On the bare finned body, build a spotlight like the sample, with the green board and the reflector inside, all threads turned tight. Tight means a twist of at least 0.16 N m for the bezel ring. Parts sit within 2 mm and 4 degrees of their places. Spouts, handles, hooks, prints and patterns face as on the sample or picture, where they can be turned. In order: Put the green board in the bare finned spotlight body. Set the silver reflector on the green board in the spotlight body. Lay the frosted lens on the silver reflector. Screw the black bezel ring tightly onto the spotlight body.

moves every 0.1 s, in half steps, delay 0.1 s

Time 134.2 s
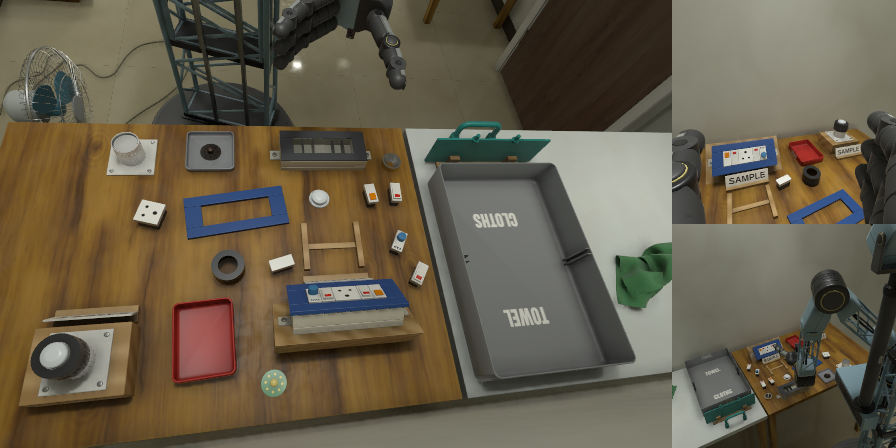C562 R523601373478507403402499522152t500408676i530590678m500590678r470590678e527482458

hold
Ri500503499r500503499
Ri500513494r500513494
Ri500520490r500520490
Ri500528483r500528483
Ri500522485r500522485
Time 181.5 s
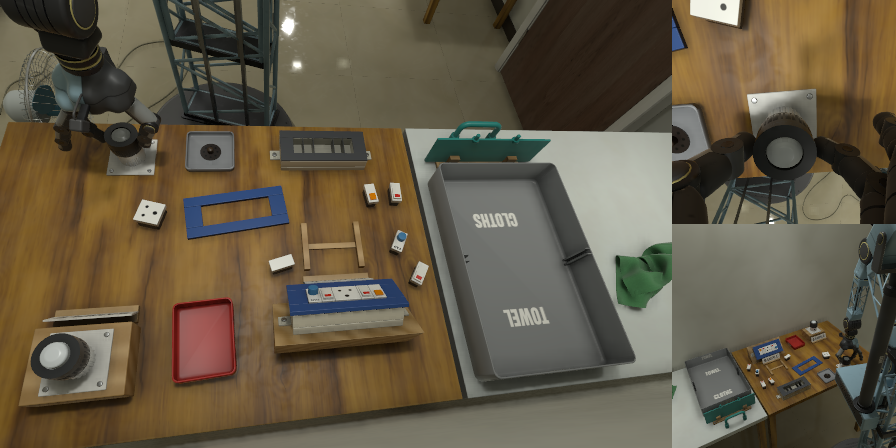C562 R426661372499600500401499511054t500461676i530595677m500538678r470594677e430478395

R501502496498592500500t500506499m500485497e508502498
R503502495500592498500t500505499m500486497
R501502496500596498500
R501502496498590500500
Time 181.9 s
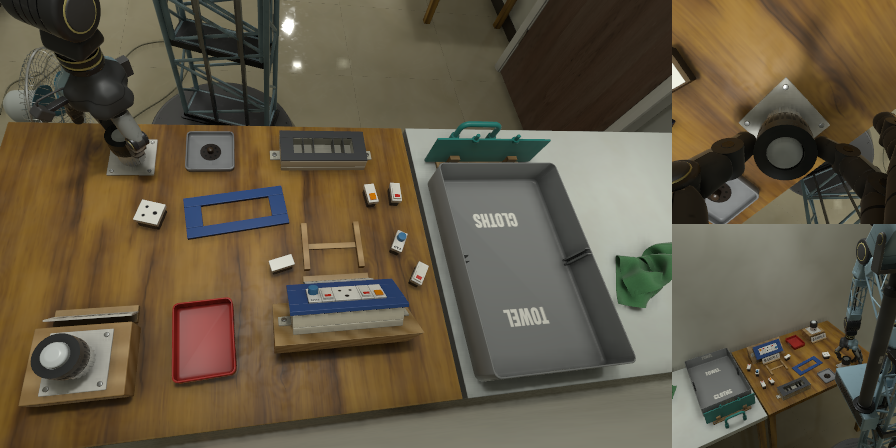C562 R426661372499600500423499564054t500461676i530595677m500539678r470594677e433478394

R503502495498580500500m500485497
R501502496500562500500t500506499m500483497
R501502496500542500500t500507498m500481496
R503502495498522500500
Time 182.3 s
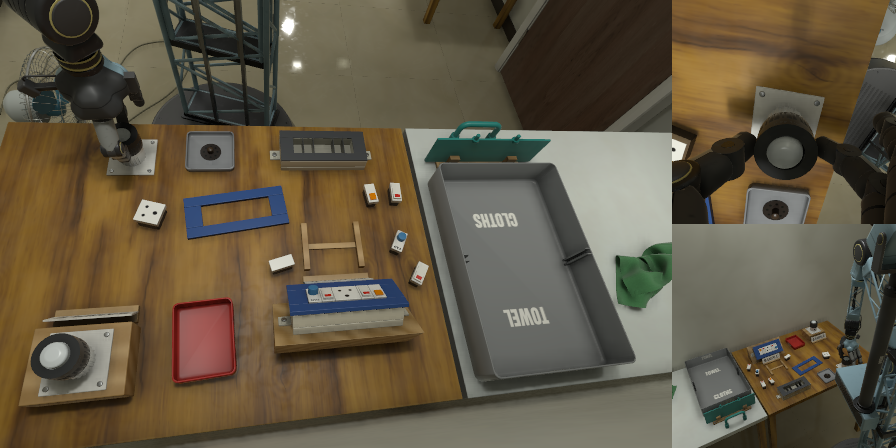C562 R426661372499600501482499598054t500461676i530595677m500539678r470594677e438479394

Rt500506499
hold
hold
R500502498500498498500t500503500m500490499
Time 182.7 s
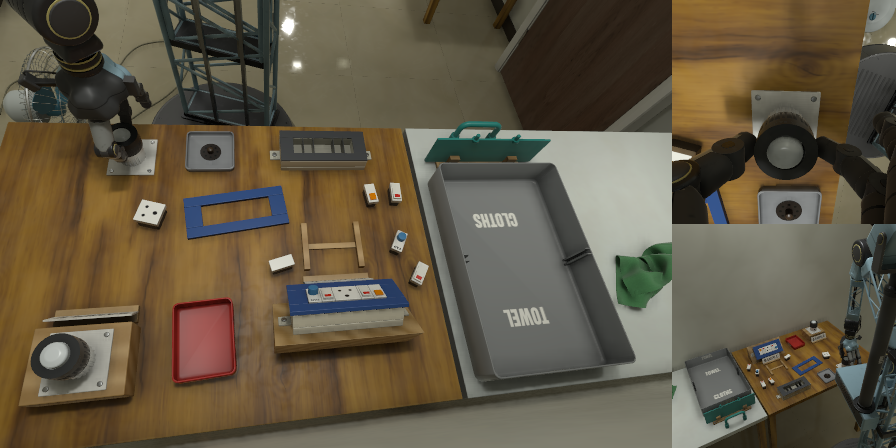C562 R426661372499600501491499600054t500462675i530595677m500539678r470594677e438479393

R500502500500494498500t500501500m500499500
R500502502498484500500t500500499m500501500
R498502502498472500500t500499500
R498500502500454500500m500501500
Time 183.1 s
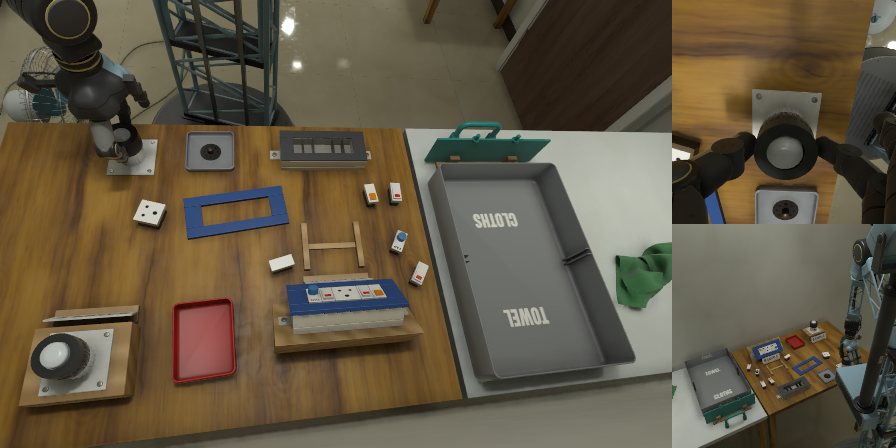C562 R426661372499600500485500599056t500461676i530595677m500540678r470594677e437478394

R500500502500434500500t500499500
R502500502500414500500t500496500m500504500
R500500500500400500500t500495500
R500500498500394500500t500496500m500502500
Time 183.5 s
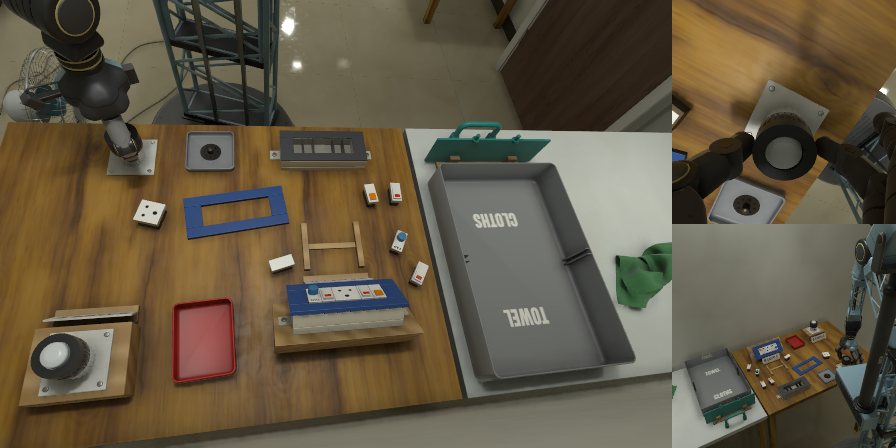C562 R426662373499600500441500581060t500459676i530595677m500542678r470594677e434478394

R502500500500392500500i500513493r500514493
R502498500500392500500i500517491r500517491
R500498500502394500500i500517490r500517490
R498500500502394500500i500515490r500514490
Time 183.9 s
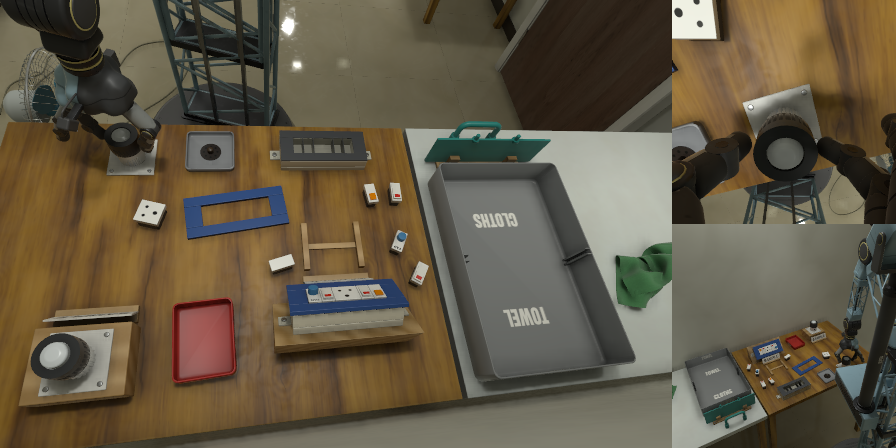C562 R426661372500600499401500512065t500455676i530605671m500544678r470605672e430478395

R500500500500394500500i500511491r500512491
R500500500500394500500i500510492r500510491
R500500500500394500500i500506494
R498500500500394500500r500503497
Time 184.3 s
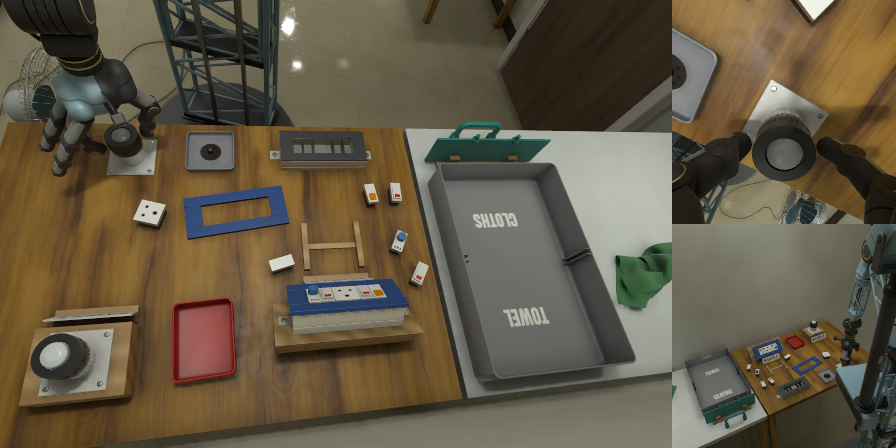C562 R426661372500600500424500435065t500455676i530621660m500544678r470622660e425478396

R498500500502394500500i500501499r500503497e460502506
R498500500502394500500i500503497r500503497
R498500500500394500500i500503497r500503497
R498500500500394500500i500505496r500503497
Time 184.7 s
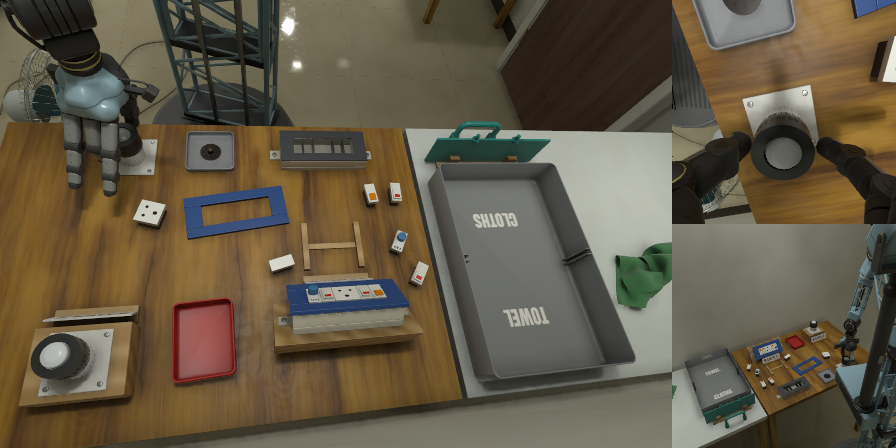C562 R426661372500600500495500400065t500455676i530621660m500544678r470619662e418479397

R498500500502394500500i500503497r500506494e441510511
R496500499502396500500e433512513
R498500498500398500500i500504496
R500500500500402500500e445514511
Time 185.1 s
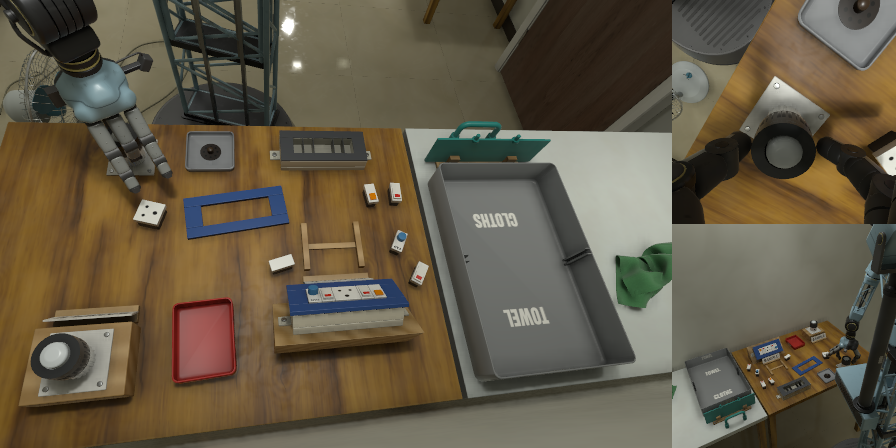C562 R426661372500600501569500428065t500455676i530620661m500544678r470618662e407480399

R500500500502406500500i500505496
R498500500502410500500i500505496
R500500500500414500500
R502500500500414500500i500501499e463514509
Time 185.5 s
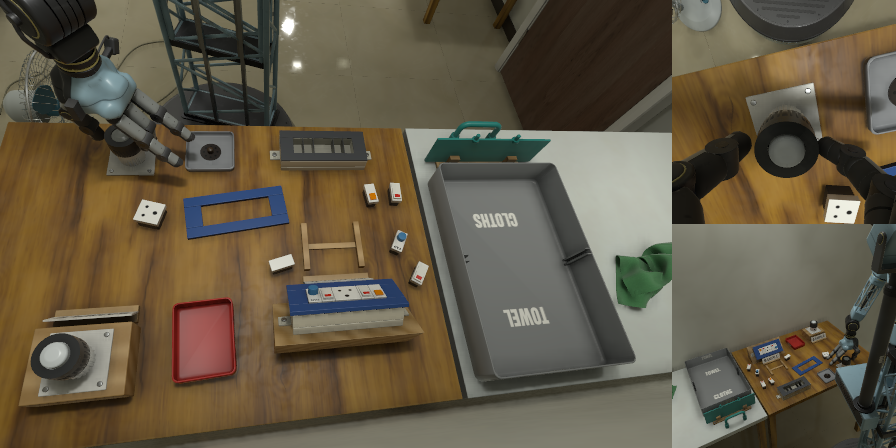C562 R426661372500600501600500492065t500455676i530624658m500544678r470619662e396483401

R500500500500414500500i500501499
R498500500502416500500
R502500500502418500500e467516506
R502500500500420500500
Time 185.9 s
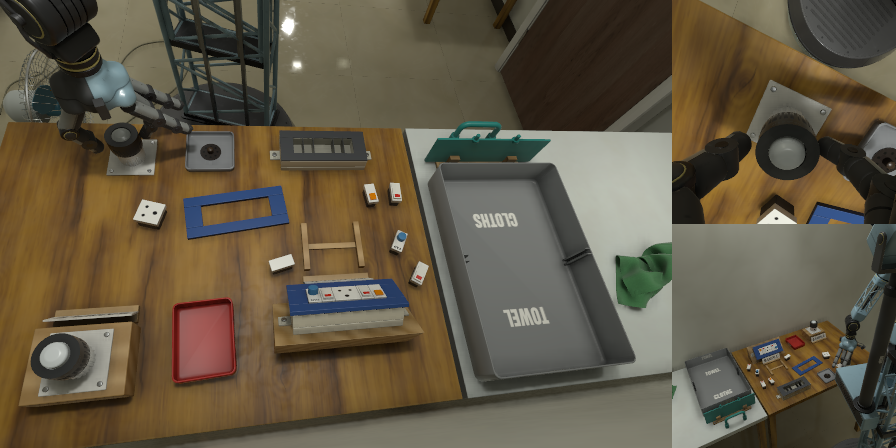C562 R426661372500600500588500548065t500455676i530623658m500544678r470619662e388486403

R500500500500432500500
R502500500500450500500
R500500498500472500500
R498500500500490500500
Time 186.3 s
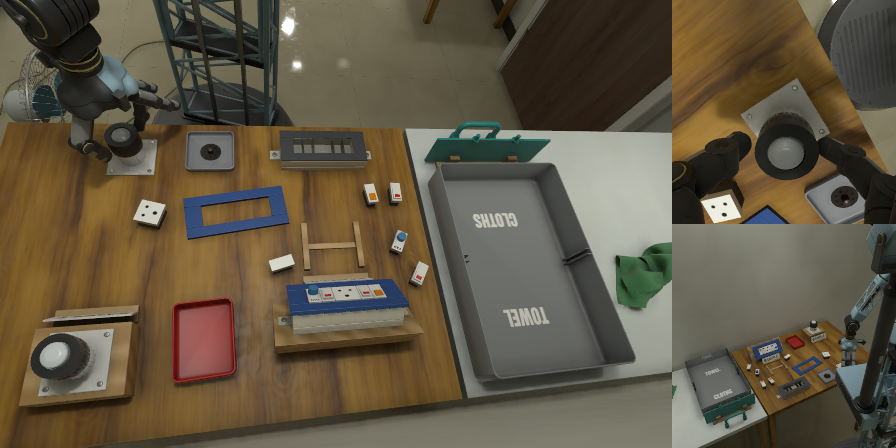C562 R426661372499600500546500589065t500455676i530623658m500544678r470619662e384488404

hold
hold
hold
R500500502500502500500t500504500m500496500
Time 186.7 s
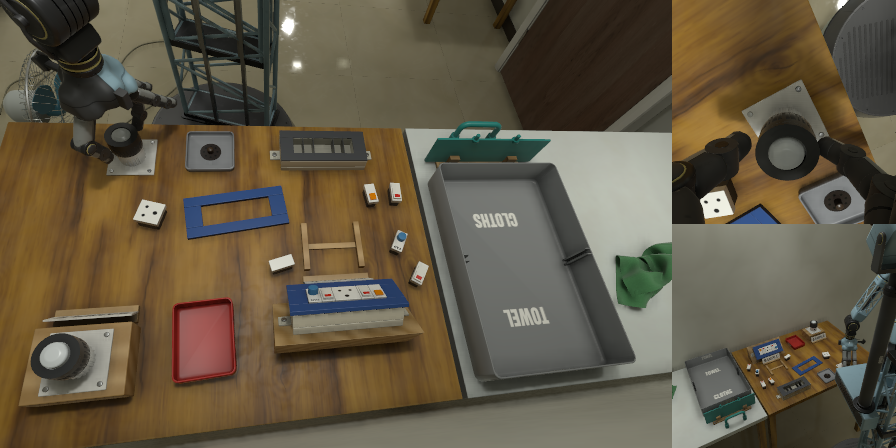C562 R426661372499600500542500591065t500455676i530623658m500544678r470619662e384488404

R503500504500504500500t500505500m500495500
R503500504500506500500m500495500e494502501
R501500504500508500500t500501500m500499500e494502501
R500500502500510500500t500506499i500500499m500490498r500504496
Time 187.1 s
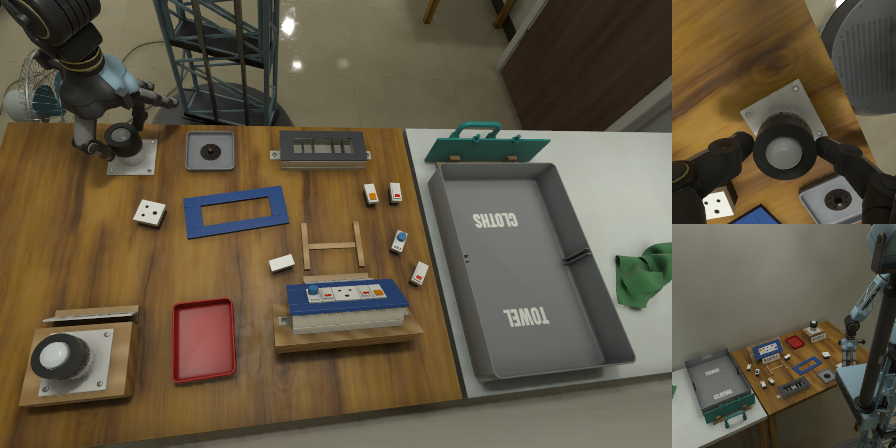C562 R427661372499600500544500590058t500459676i530623658m500540678r470619662e384489404

R500500500500514500500t500513498i500497503m500479495r500501499
R500500500500524500500t500521495i500493505m500469491r500497502
R500500500500538500500t500518496i500492506m500473492r500495504
R500500500500556500500i500492506m500475493r500495504
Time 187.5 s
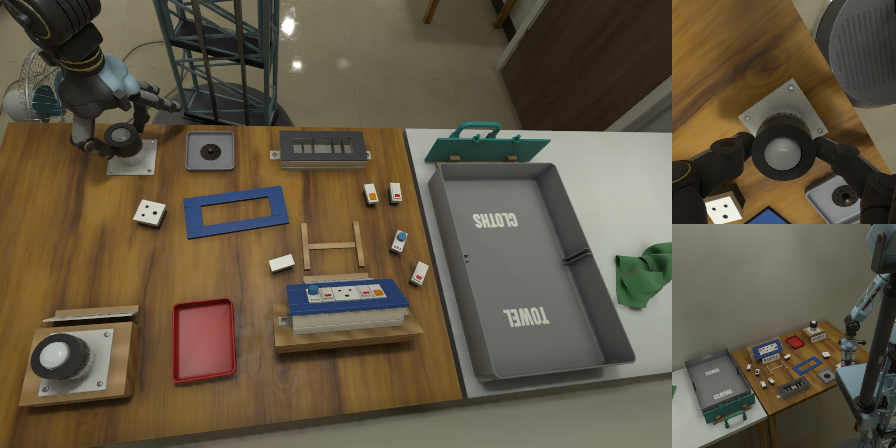C562 R426661373499600500555500584053t500460676i530619662m500537678r470616665e384488404

R500500500500572500500t500514497i500492505m500479495r500497502
R498500500498582500500t500513498i500492505m500482496r500498501
R498500500498584500500t500511498i500492505m500484496r500498501e526488497
R498500500500586500500t500510498i500492505m500484497r500497502
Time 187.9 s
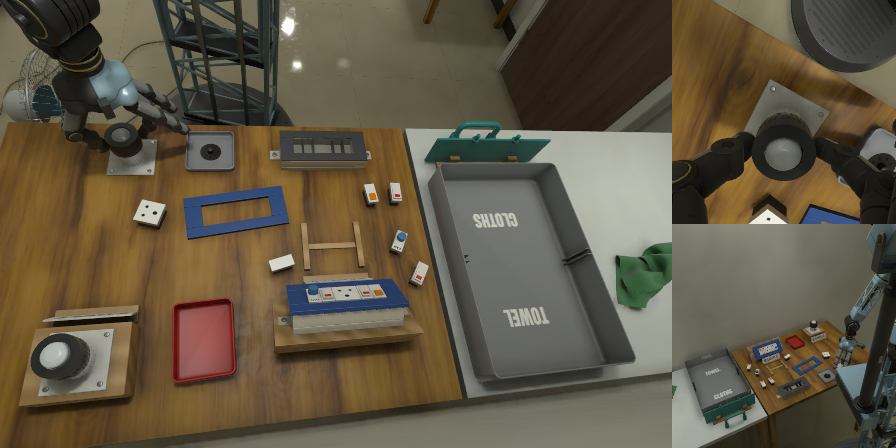C562 R426661373500600500589500546053t500461676i530608669m500537678r470609669e390486402

R498500500500588500500i500492504m500486497r500495503
R500500500498588500500t500509498i500495502m500486497
R500498500498588500500i500497501
R500498500500590500500i500496502r500497501
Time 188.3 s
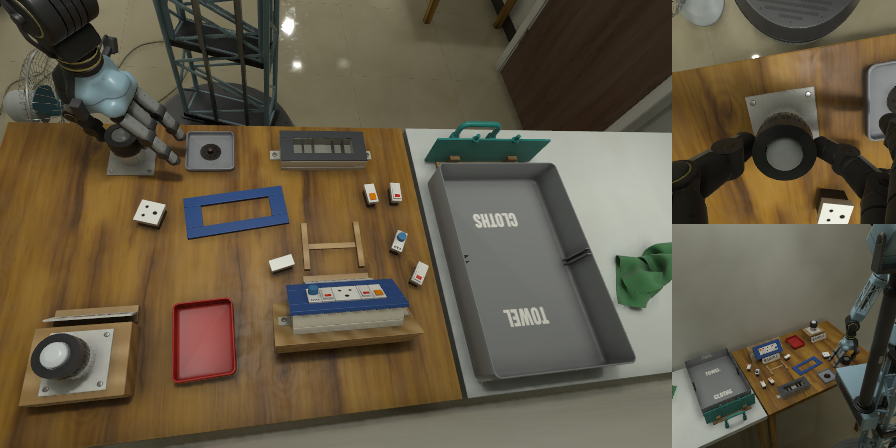C562 R426661373500600500598500481054t500461676i530599675m500538678r470605672e397483401

R500500500500594500500r500497501
R500500500500598500500m500485497r500497502
R500498500500600500500r500495502e547490491
R500498498500602500500
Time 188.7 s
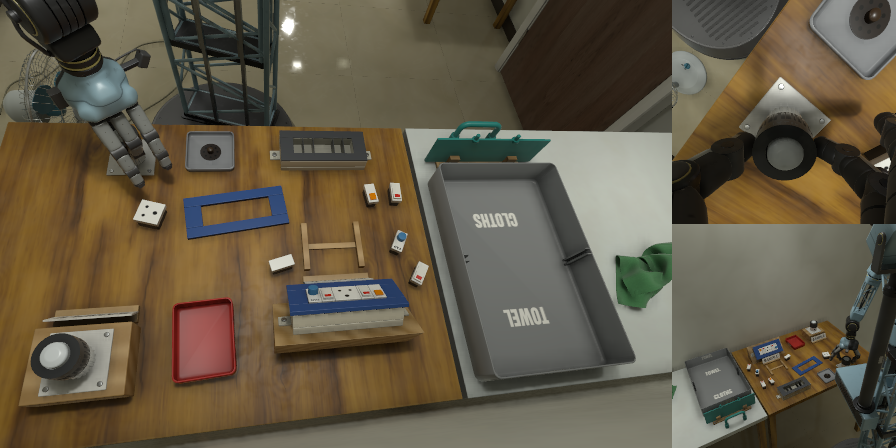C562 R426662373501600500562500421054t500461676i530595676m500538678r470601674e407480399

R502498498498604500500r500498501
R502498498498604502500r500497501
R500498498500604500500
R502498498500604500500
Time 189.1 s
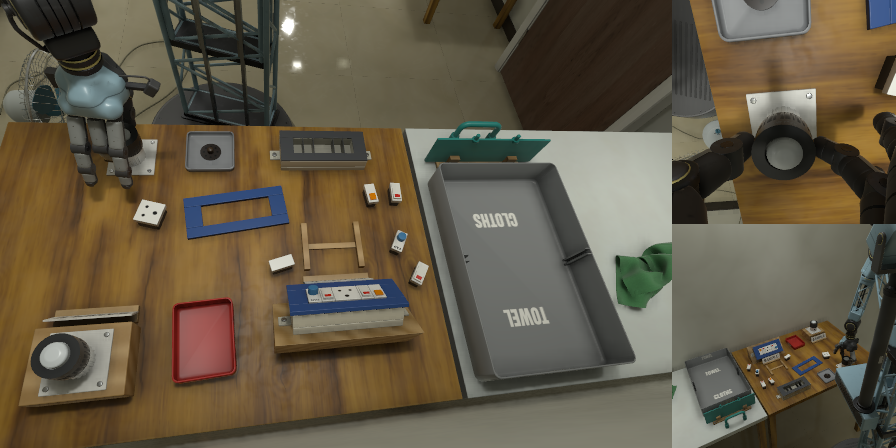C562 R426662373500600500488500401054t500460676i530595676m500537678r470597675e419479397

R502498500500604500500
R502498500500602500500
R500498500498602500500
R502498500498604500500
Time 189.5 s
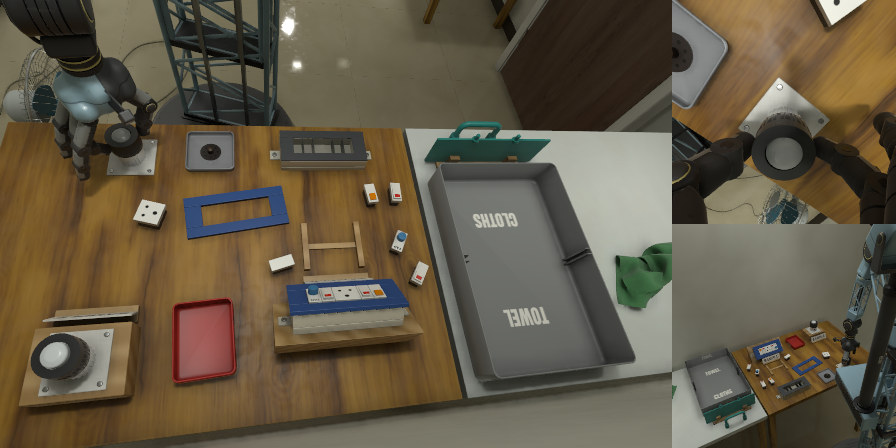C562 R426662372500600500420500439054t500460676i530595676m500537678r470594676e424478396

R502498500500604500500m500487497e516500497
R500500500500604500500
R500500500500604500500
R502498500500604500500t500508498m500487497
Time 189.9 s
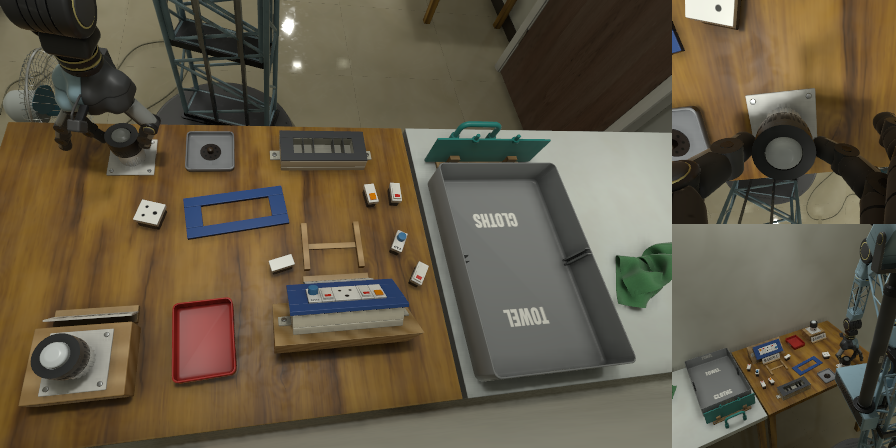C562 R426662373500600500400500505054t500460676i530595676m500537678r470594676e429478395

R500498500500602500500t500508499
R500498500500602500500
R500498500500594500500t500509499m500486497
R500500500500582500500
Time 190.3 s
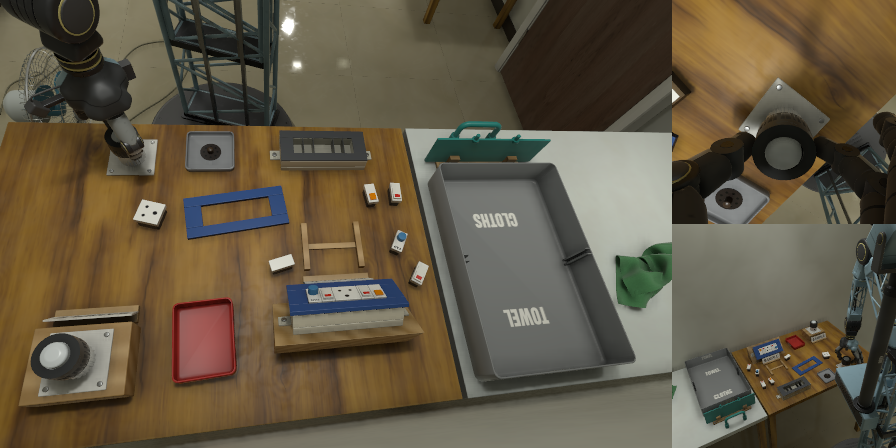C562 R426662373500600500433500575054t500460676i530595676m500538678r470594676e433478394

R500500500500564500500e508500500
R500498500500546500500t500507498m500488497
R498498500500524500500t500507499
R500498500500508500500t500506499m500489498
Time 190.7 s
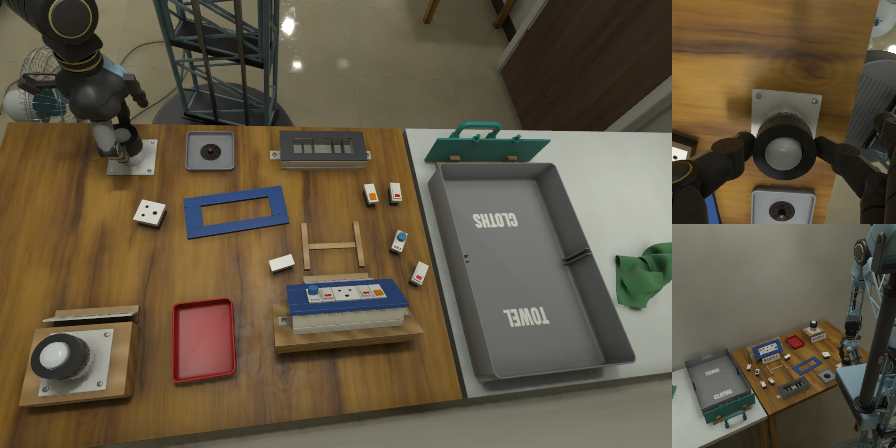C562 R426662373500600500488500599054t500461676i530595676m500538678r470594676e436479394

Rt500507499m500488498
hold
hold
hold
hold
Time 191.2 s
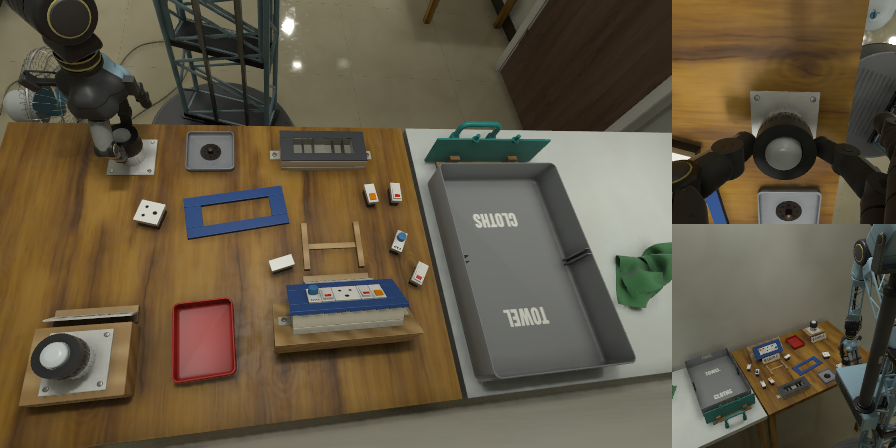C562 R426662373500600500492500600054t500461676i530595676m500538678r470594676e436479394

hold
Rt500506499m500489498
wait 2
R500498502500498500500t500504499m500494499
R500498502500492500500t500501500m500499500
R500498500500484500500t500499500m500501500
R500498500500474500500
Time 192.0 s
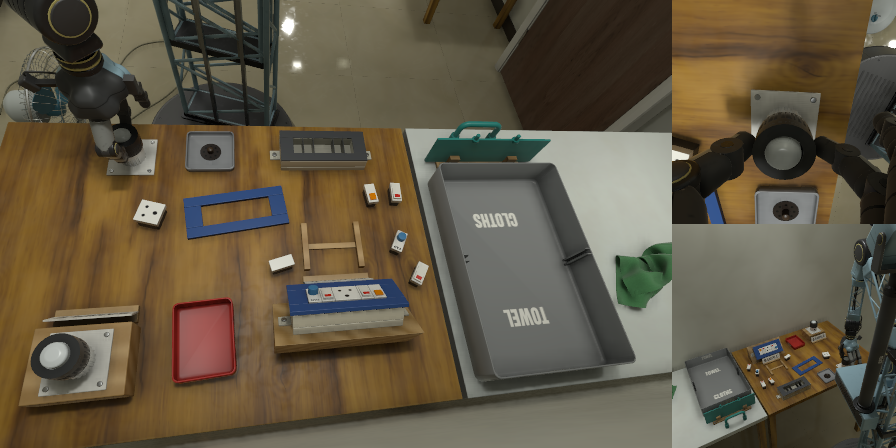C562 R426662373500600500487500599056t500460676i530595676m500539679r470594676e436479394

R500498500500454500500t500499500m500501500
R500500500500434500500t500499500m500501500
R500500500500414500500t500495500m500504500
R500500500500398500500t500494500i500513493m500505500r500514493
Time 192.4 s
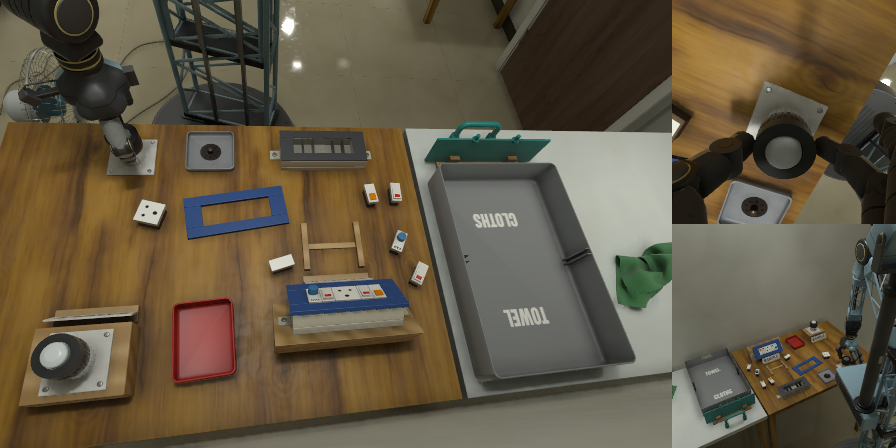C562 R426661373500600500456500590058t500459676i530595676m500540679r470594676e434478394

R500500500500394500500t500496500i500519490m500503500r500517491
R500500500500394500500i500519489r500517490
R500500500500394500500i500515490r500516489
R500500500500394500500i500509493r500514490
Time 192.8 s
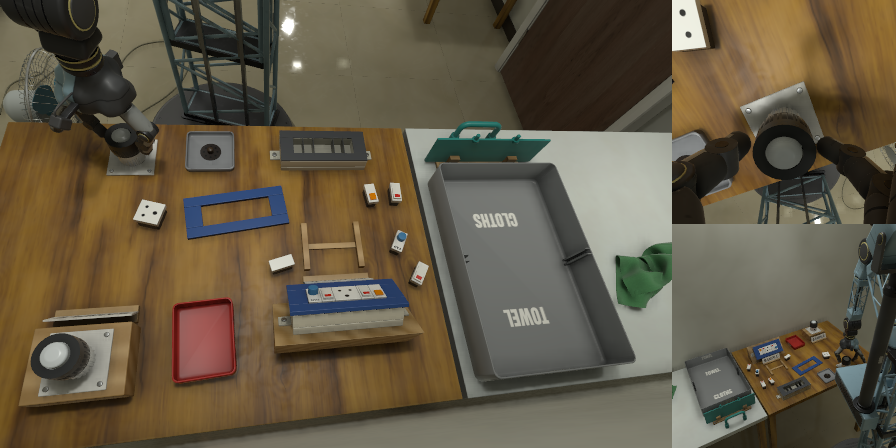C562 R426662372500600500405500532066t500454676i530612667m500544679r470609668e430478395

R500500500500394500500r500510492
R500500500502394500500i500505496
R500498500502394500500i500505496r500503498
R500498500500394500500e469500506
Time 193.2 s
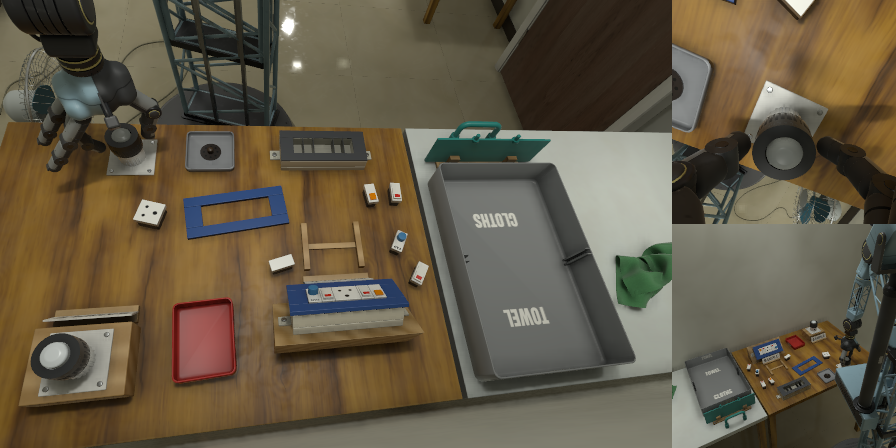C562 R426661372500600500417500444066t500454676i530621660m500544679r470623658e426478395

R498500500500394500500
R498502500500392500500
R498500500500392500500
R500500502502394500500
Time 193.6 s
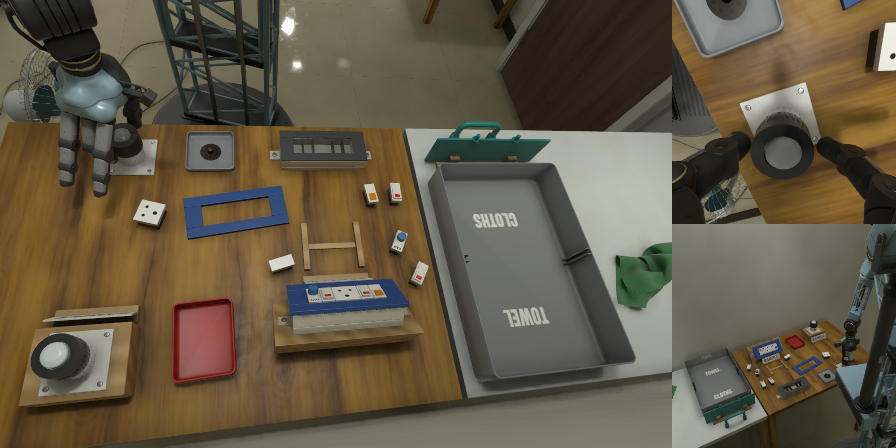C562 R426662372500600500485500401066t500454676i530624657m500544679r470624658e419479396

R498500502502394500500e445508511
R498500500500394500500e441510511
R498500500500398500500
R500500500502402500500
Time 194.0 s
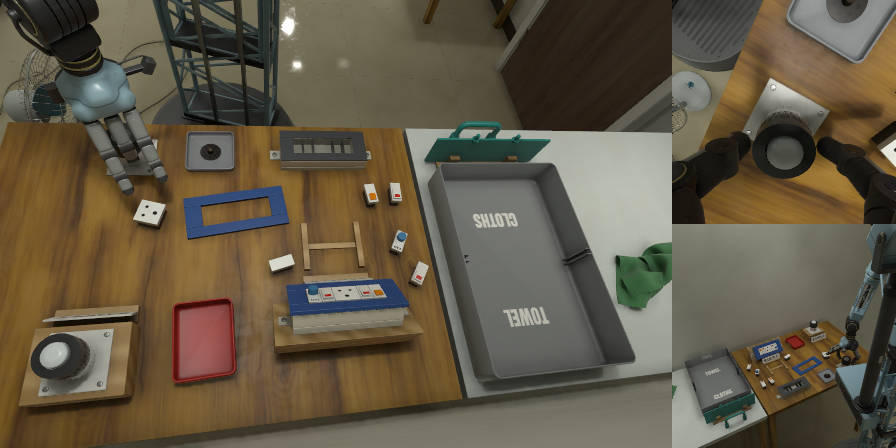C562 R426661373500600500562500421066t500454676i530624657m500544679r470624658e408480399

R500502500502406500500
R500500500500410500500
R500500500500412500500
R500500500502414500500e457516510
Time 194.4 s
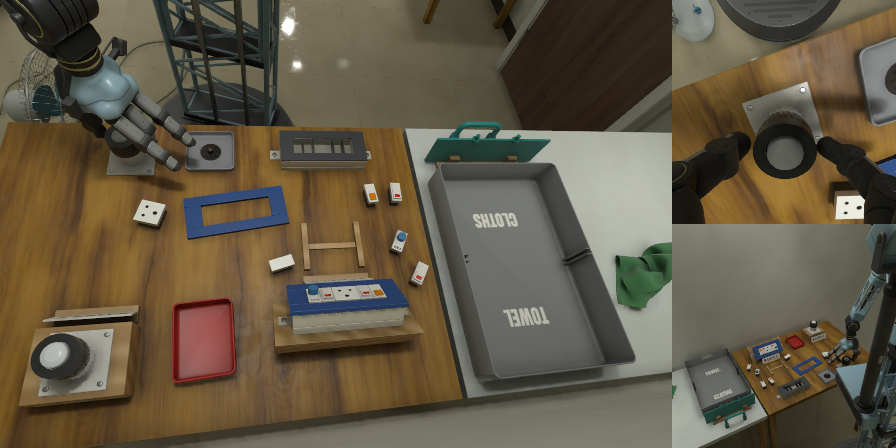C562 R426661373500600500598500481066t500454676i530624657m500544679r470623658e398483401

R500500500502414500500
R500500500500416500500
R502500502500416500500e467514506
R502500502502416500500
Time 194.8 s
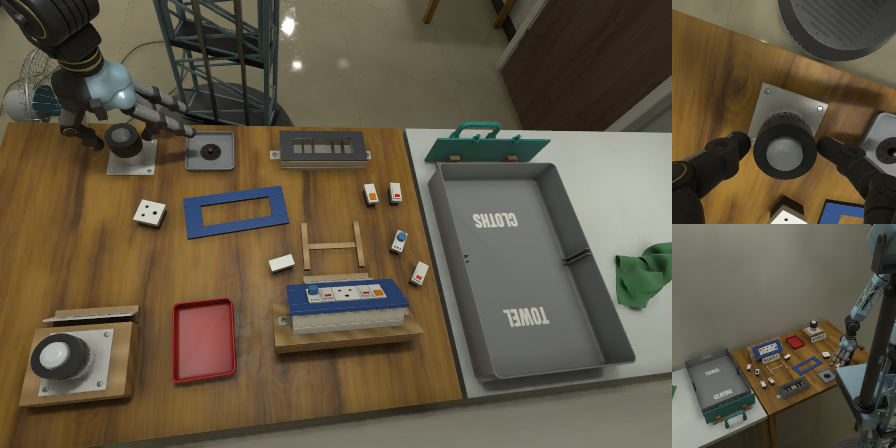C562 R426661373500600500589500545066t500454676i530624657m500544679r470623658e390486402

R498500500502418500500
R500500500500430500500
R502500500500448500500
R500500500500466500500
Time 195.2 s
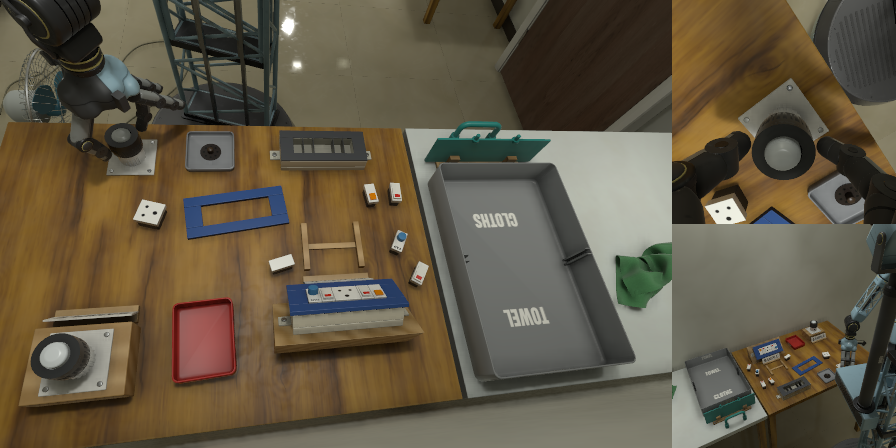C562 R427661373499600500551500586066t500454676i530624657m500544679r470623658e384488404

hold
hold
hold
R500500500500502500500t500503500m500496500
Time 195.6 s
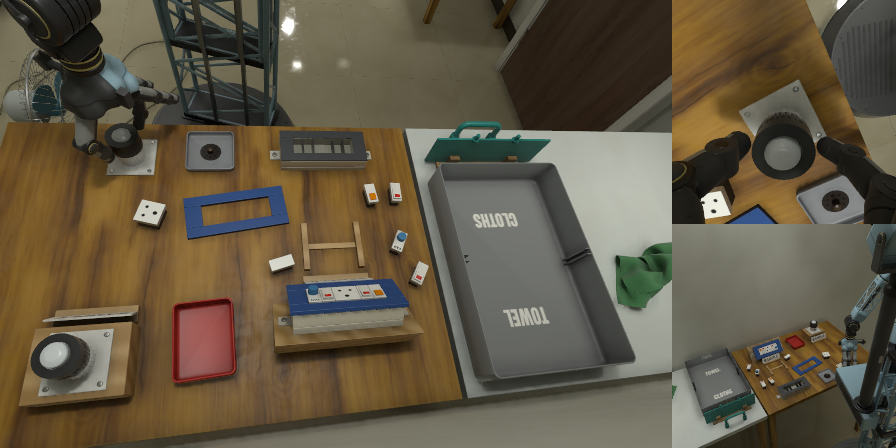C562 R426661373499600500542500591066t500454676i530624657m500544679r470623658e383489404

R500500500500504500500t500505500m500494500e492504502
R500500500500506500500t500505500e492504502
R498500500500508500500t500505500m500495500e498500500
R500500500500510500500t500506499i500498501m500490498r500500499e504498499
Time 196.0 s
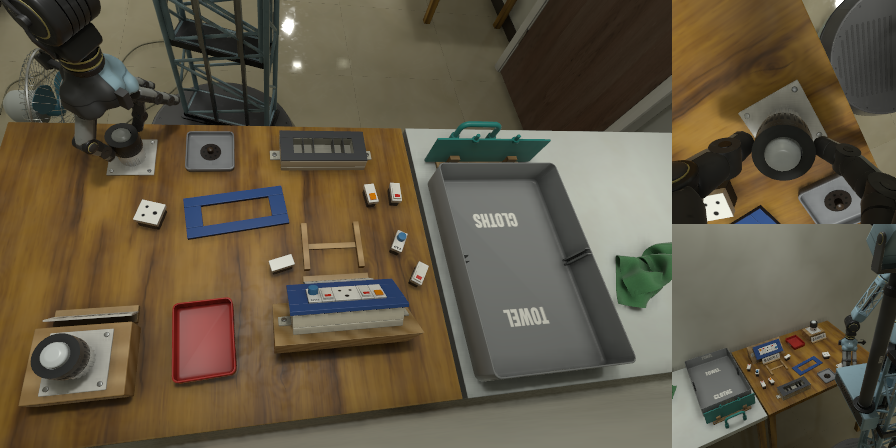C562 R426661373500600500545500589058t500458676i530624657m500539679r470623658e382489404

R502500500500514500500t500512497i500495505m500481495r500497503
R500500500500524500500t500515496i500493506m500477493r500493506
R500500498500538500500t500512497i500492506m500481495r500492506
R500498498500556500500t500511498i500492506m500483496r500491507
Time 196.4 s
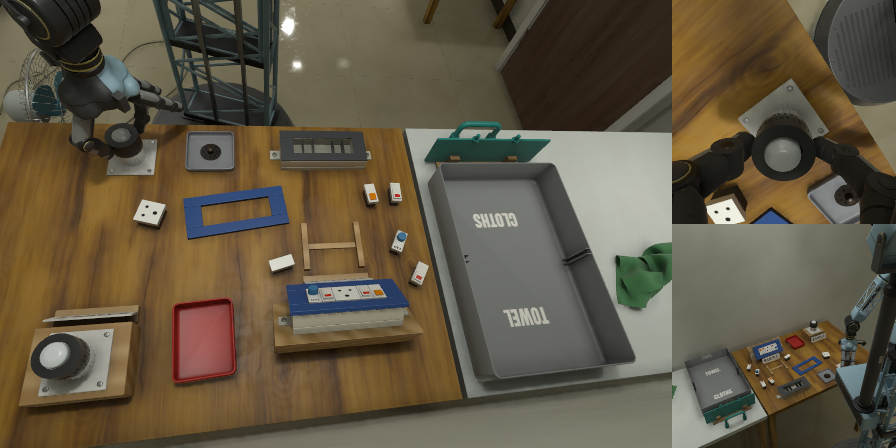C562 R426662373500600501558500582053t500461676i530619662m500537678r470618663e384489404

R500498500498572500500t500509498i500492506m500484496r500493505e520488498
R500498500498582500500i500492505m500485497r500493505
R498498500498586500500t500508499i500492505m500486497r500496503
R498498498498586500500i500492505r500497502
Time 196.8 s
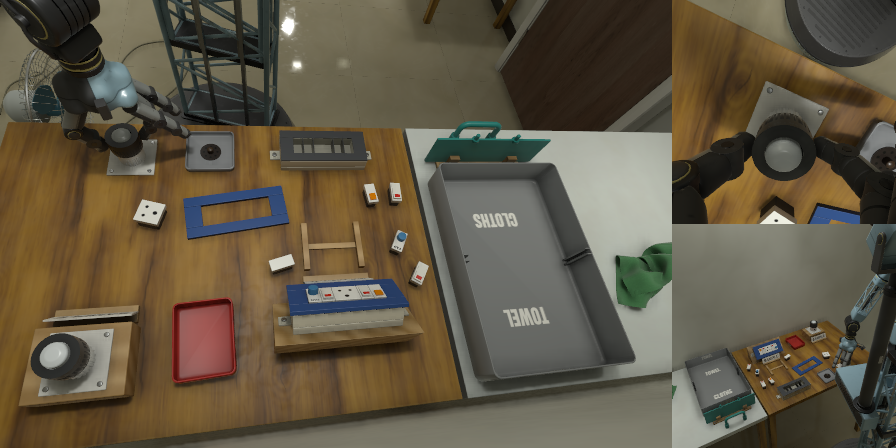C562 R426662373500600500592500538054t500461676i530608669m500537678r470609670e388487403

R500498498500586500500i500492505m500486497r500499500
R500498500500588500500i500492504
R498498500498590500500i500495502m500487497e537486493
R498498498498590500500t500507499i500497501
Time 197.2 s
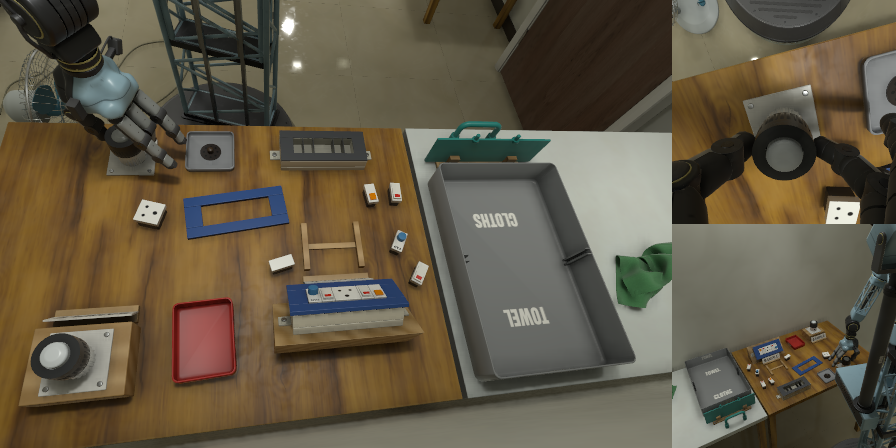C562 R426662373501600501598500482054t500461676i530600674m500538678r470603673e396484401

R498498498500592500500i500496501m500488498
R500498498500594500500t500506499
R500498498500598500500m500488498
R500498500500602500500m500489498
